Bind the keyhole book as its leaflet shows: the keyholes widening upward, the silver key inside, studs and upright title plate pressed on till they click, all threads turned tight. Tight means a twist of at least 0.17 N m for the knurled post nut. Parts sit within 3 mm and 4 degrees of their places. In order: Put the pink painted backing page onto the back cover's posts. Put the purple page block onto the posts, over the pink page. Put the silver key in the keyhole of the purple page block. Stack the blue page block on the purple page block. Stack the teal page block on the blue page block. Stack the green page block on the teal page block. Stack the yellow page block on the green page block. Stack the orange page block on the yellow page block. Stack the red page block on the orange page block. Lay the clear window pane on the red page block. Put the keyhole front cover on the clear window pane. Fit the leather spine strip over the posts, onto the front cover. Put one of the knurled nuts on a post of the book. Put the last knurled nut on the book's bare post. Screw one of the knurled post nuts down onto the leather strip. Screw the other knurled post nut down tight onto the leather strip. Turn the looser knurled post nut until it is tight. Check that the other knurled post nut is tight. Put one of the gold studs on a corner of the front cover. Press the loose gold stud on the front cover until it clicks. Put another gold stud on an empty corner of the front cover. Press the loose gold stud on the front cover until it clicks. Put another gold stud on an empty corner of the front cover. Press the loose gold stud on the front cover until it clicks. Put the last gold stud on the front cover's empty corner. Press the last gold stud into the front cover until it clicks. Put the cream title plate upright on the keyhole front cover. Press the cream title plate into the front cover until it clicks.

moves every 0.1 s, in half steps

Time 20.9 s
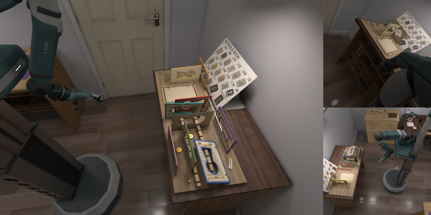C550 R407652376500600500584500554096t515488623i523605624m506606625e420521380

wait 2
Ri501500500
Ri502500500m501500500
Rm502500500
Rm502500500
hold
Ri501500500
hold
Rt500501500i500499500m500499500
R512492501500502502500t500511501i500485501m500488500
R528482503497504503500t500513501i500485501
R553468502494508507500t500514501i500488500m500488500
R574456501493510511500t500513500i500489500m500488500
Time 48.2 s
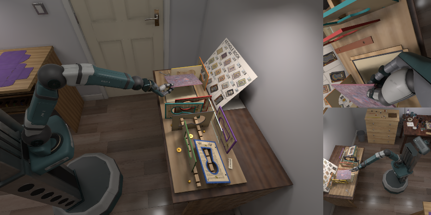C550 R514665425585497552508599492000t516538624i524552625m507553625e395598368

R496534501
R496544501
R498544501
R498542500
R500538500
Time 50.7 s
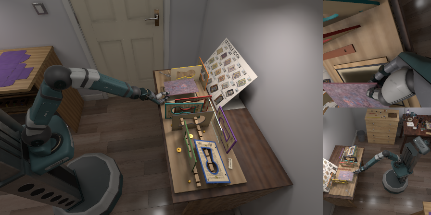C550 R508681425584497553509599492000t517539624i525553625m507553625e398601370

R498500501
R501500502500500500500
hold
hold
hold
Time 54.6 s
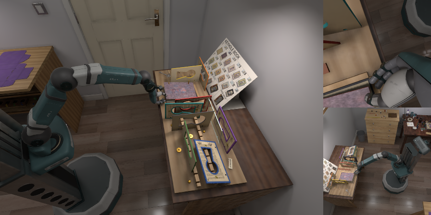C550 R502687422570554546458584466019t515530624i524564625m507564625e401605372

hold
hold
R500498498
hold
R500500498
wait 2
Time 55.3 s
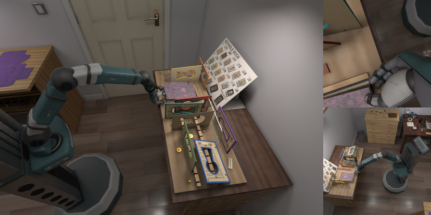C550 R502687421570555546457584466019t515530624i524564625m507564625e402605372

R502478500t500504500i500495500m500495500
R503460503498496500500
R503460505497488497500i500495500m500495500
R505476505493478494500t500503500i499495500m500495500
R507490506492470492500t500503500i500495500m500495500
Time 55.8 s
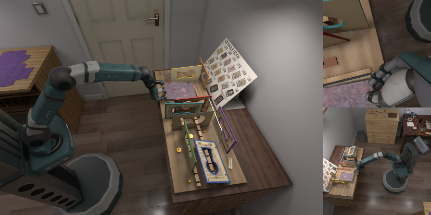C550 R503679422566554552464583458007t516535624i524557626m507556626e400603371

R506496508490466489500t500503500i500495500m500495500
R504498507490466489500t500503501i500495500m500495500
R504498507490466491500t500503501
R506498508488466491500t500505500
R506498508488466489500t500504499
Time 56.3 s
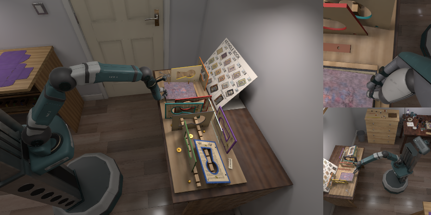C550 R504679425552555565488580442000t516540625i524551626m507551626e401604371

R506498510490466489500t500507498i499496499m500497499
R506496510488468489500t501512496i498493498m499494497
R506498510488468489500t501512495i498493497
R506498508488466489500t500503499i499498499m500499499
R506498510488466491500i500499499
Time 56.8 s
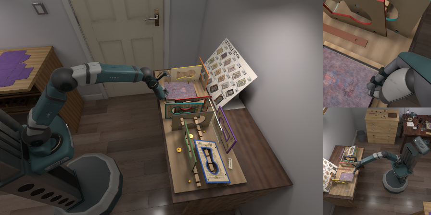C550 R505678428536558573515574434000t515542624i524550625m506550625e402605371

R506498510488468491500
R505498512488468489500
R504496509488466489500
R504496509486466489500
R505496512486468489500
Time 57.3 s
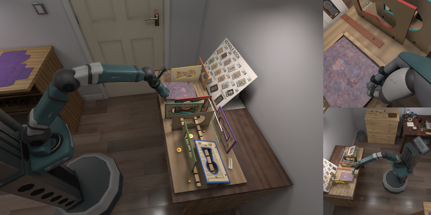C550 R506678430519565574542563435000t515542624i524550625m507550625e403606372

R505496512486468489500
R505498512486468490500
R505498512486468490500
R505498514486468489500
R503496513486468489500
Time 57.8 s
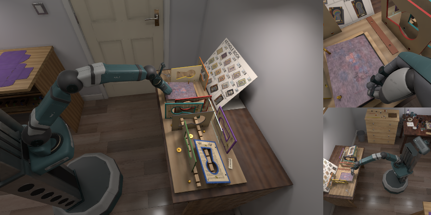C550 R506677433503573569567550444000t515542624i524550625m507550625e405609373

R504496511486468489500
R505498512486468489500
R505498514486468489500
R503496513486468489500
R503496513486468489500
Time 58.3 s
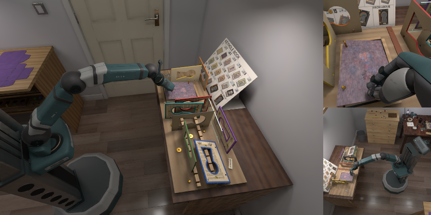C550 R507677436492581558585535462000t515542624i524550625m507550625e407611374

R503498513486468489500
R503498513486468489500
R503496513486468489500
R503496513484468488500
R503498515484468488500
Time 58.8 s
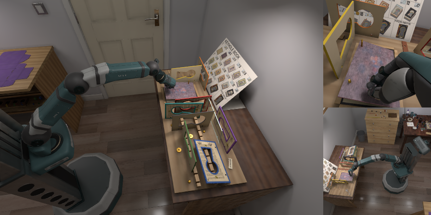C550 R508677439486590542597522485000t515542624i524550625m507550625e409614376

R503498515486470489500
R501496515487470487500
R501498515485468486500
R501498515484468488500
R501498513484470488500
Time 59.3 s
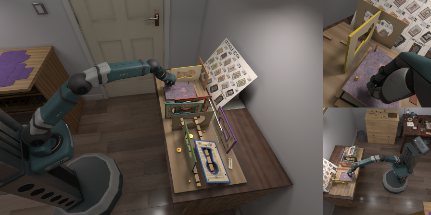C550 R508676442487596525599510512000t515542624i524550625m507550625e410617379

R501496513484470488500
R501498515485470486500
R501500515485470486500
R499498514484470488500
R499496514484470488500
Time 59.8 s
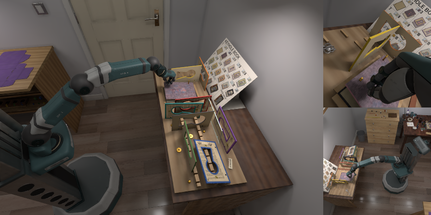C550 R509676445494599508592502539000t515542624i524550625m507550625e410619381

R499498512486472489500
R500500510488478489500
R501500506492484492500
hold
hold
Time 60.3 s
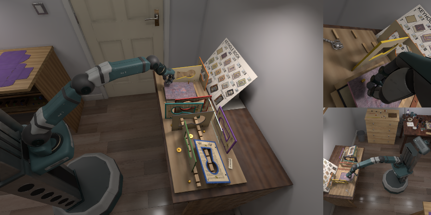C550 R509676446500600500585500552000t515542624i524550625m507550625e411621382

hold
R500516502
R498530501
R498532500
R500522500
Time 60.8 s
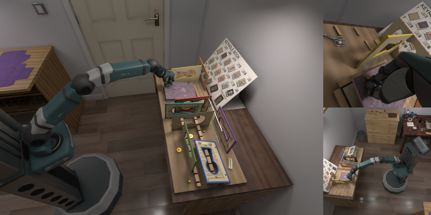C550 R509681446500600500586500552000t515542624i524550625m507550625e411621382

R500520500
R500518500
R500518500
R500518500
R500518500
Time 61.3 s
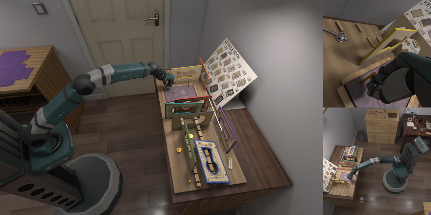C550 R509686446500600500586500552000t515541624i524550625m507550625e411622383

R500518500
hold
hold
hold
R500484500
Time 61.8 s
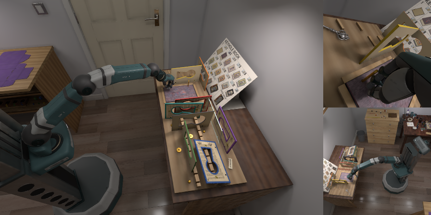C550 R509687446500600500586500552000t515541624i524550625m507550625e411622383

R500464500
R500444500
R500440500
R500444500
R500456500
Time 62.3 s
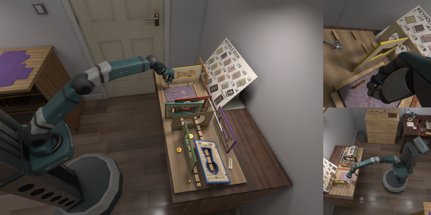C550 R509674447500600500586500552000t515541624i524550625m507550625e410620382

R500476498
hold
R500500498
hold
R503498497t500503499
R510490486t500499500i500502500m500502500
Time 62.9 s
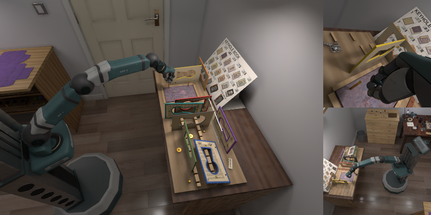C550 R509672446500600500586500552000t515541624i524550625m507550625e410620382

R515480471499502498500t500493500i500509500m500509500
R525464448497502497500t500489500i501512501m500513500
R531454431495502497500t500490500i500511500m500511500
R535452422495504495500
R534450418495504495500i499503500
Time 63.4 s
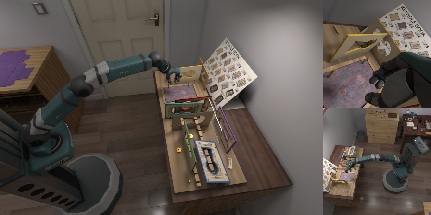C550 R517661430504600496587498549018t515530624i524563625m507564625e412618376

R532448415495504495500
R531448415493504494500
R529448414493504496500
R527448412493504496500
R525452413493504496500
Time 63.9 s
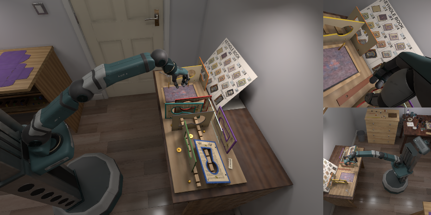C550 R524647407508599491589497546019t515530624i524564626m507564625e415617368

R519454420495504497500
R515464438495504497500
R510476457
R506488477
hold
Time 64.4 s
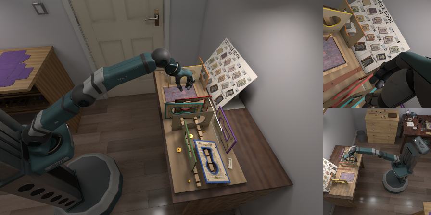C550 R527640395510599487589497545019t515530624i524564626m507564625e418620364

hold
R500500498
R501500496
B500500491
B500500475
R501500496 B500500458
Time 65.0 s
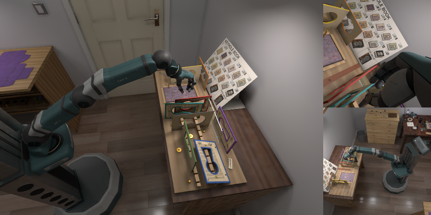C550 R529640389509599487591497542019t515530624i524564626m507564625e419620361

R501500496500500500500 B500500444
R500500498 B500500435
B500500431
R500500498 B500500435
B500500443
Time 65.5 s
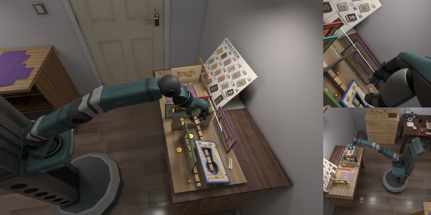C550 R536640343506599485598497520019t515530624i524564626m507564625e422620341

B500500455
R500500502 B500500471
B501500488
R501498504 B509500498
R501500502 B523500501
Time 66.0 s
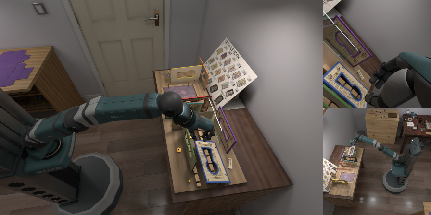C550 R536639325505599485599497511019t515530624i524564626m507564625e424620334

B538500500
B549500500
B556500500
R500500500 B559500499
B558500499
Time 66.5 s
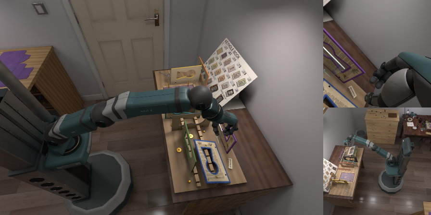C550 R562640331505599485599497511019t515530624i524564626m507564625e449620339

B552500499
B542500499
B529500499
B514500500
hold
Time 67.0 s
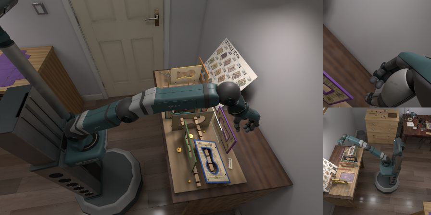C550 R581641334504599485599497510019t515530624i524564626m507564625e467620344

hold
hold
hold
R501520502t500498500i500501500m500501500
R501542506
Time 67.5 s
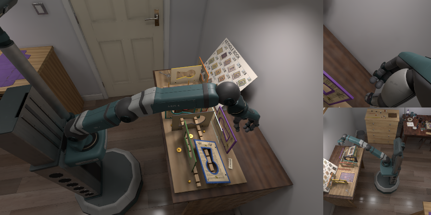C550 R581642335504599485599497510020t515530624i524565626m507564625e467619344

R500562510500498500500
R500572510
R500568508
R500558508
R501544506
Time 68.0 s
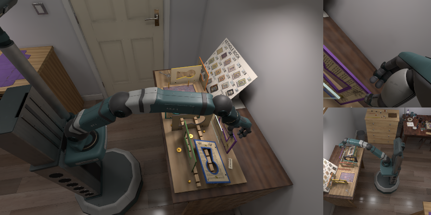C550 R581659337505599485599497511022t515528624i524565626m507565625e462613345

R501534502
R500528500
R500526500
R500516500
hold
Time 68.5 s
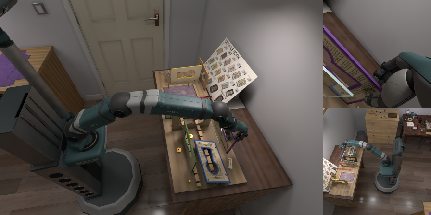C550 R581666337505599485599497511022t515528624i524565626m507565625e462613345

hold
Rt500504501i500494500m500496501
hold
Rt500505500i500494500m500495500
Rt500506500i500494500m500494500
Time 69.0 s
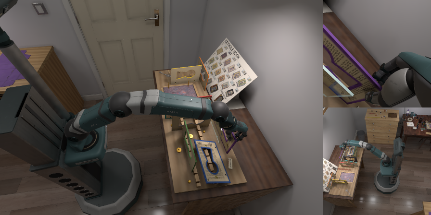C550 R581666337505599485599497511012t515533625i524559626m507560626e462613345

Rt500506500i500494500m500494500
Rt500505500i500494500m500494500
Rt500506499i500494499m500494499
Rt500504499i499497499m499498499
Rt501512496i498495498m499496497
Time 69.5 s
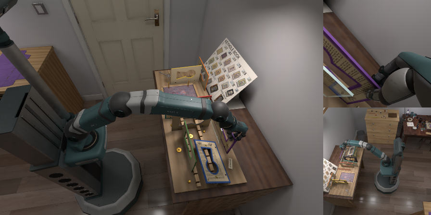C550 R581666337505599485599497511002t515537625i524553626m506554626e462613345

Rt502519493i498492497m499493496
Rt502521492i498490496m499491496
Ri498489495m499491495
hold
hold
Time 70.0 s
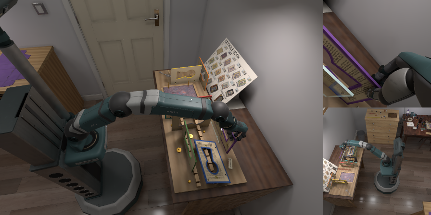C550 R581666337505599485599497511000t515539625i525553625m506553625e462613345

R506484501t502520492m500491496
R510470502
R508460502
R501454502500500500500
R489438502
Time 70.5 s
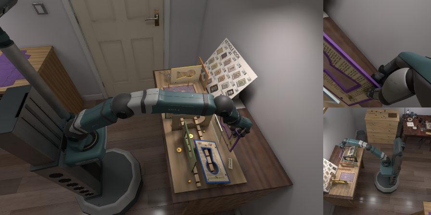C550 R582657337505599485599497512000t515539624i525553625m507553625e464615345

R477424503
R469408503
R466402504
R464400504
R464400504
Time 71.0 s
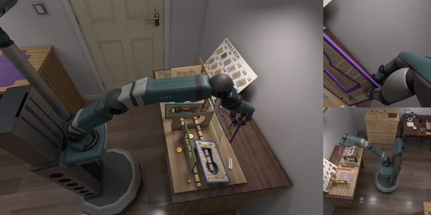C550 R574632338505599485599497512000t515539624i525553625m507553625e459609345

R458402504
R452406505
R441412505
R431420506
R426428507
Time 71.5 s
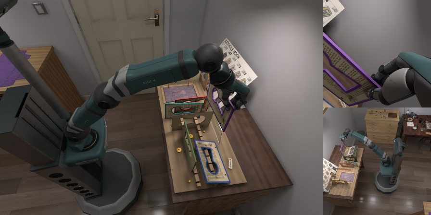C550 R559609339505599485599497512000t515539624i525553625m507553625e452601346

R429434506
R445450505
R462464503
R481482504
hold
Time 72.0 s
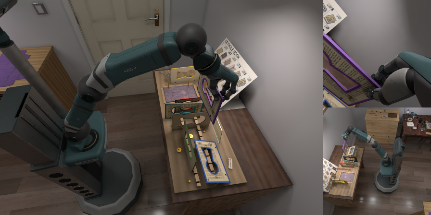C550 R548599340505599485599497512000t515539624i525553625m507553625e441594347

hold
hold
hold
hold
Rt502516494i497491497m499494497
Rt502513495i497492497m499495498
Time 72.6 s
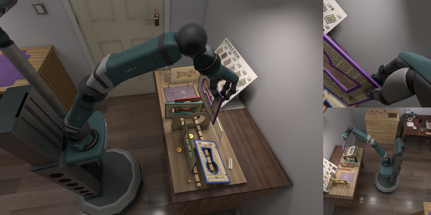C550 R548599340505599485599497512000t516538625i525553626m507554625e441594347

Rt502511496i497493497m499496498
Rt502509497i498494498m500497499
Rt502508497i498495498m500498499
Rt501508498
R500498500506506501500t501507498i499495498
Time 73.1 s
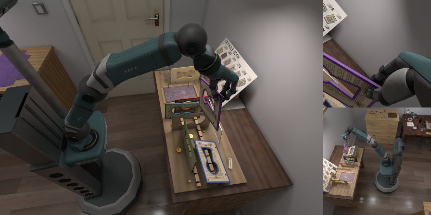C550 R548599340504599485599497511001t516537625i523553626m506554625e441594347

R500498498510512500500i499496498
R500500498516520502500t500507498i500497499m500499500
R499500498520526503500
R501500496520528501500
R501500496520526501500t500506498m500498499
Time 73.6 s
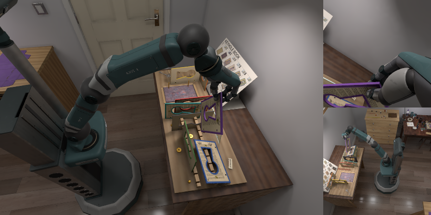C550 R548599340502600501599498490002t516537625i524553626m507555626e443595346

R499498496518526500500m500497498
R499500496519526498500
R499500496519526496500
R497498495520528494500
R497498495520528492500
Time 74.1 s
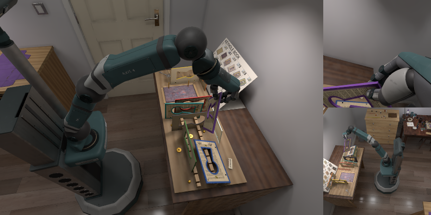C550 R548599340507598518594500465002t516537625i524553626m507554625e440593346

R497500495521528491500
R497500497521528489500
R497500497519526488500
R497500497514520491500
R497500497510514494500
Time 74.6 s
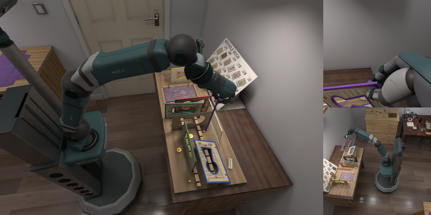C550 R548599339520593531584500445002t516537625i524553626m507554625e431588346

R499500498505508497500
hold
R500500500500500500500
hold
hold
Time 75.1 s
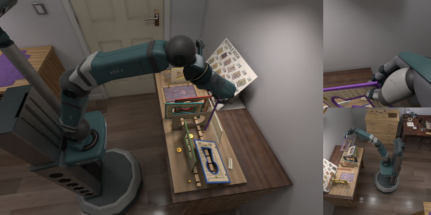C550 R548599339522592532583500444002t516537625i524553626m507554625e430587346

hold
R479498501
R458498502502502499500
R450496504
R456498504502502499500
